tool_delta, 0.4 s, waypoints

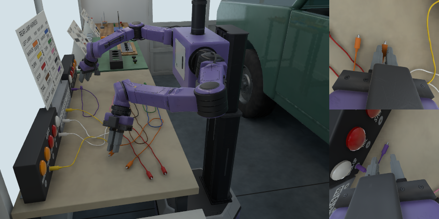R -448 556 1438, -44 86 28, 63 7 78, 30. L -185 579 810, -19 86 -46, -92 0 39, 12. Base. Camera 626, 0 46 89, 100 0 0

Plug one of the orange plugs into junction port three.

R520504520483509532500 L447643411470500550488 B500500500
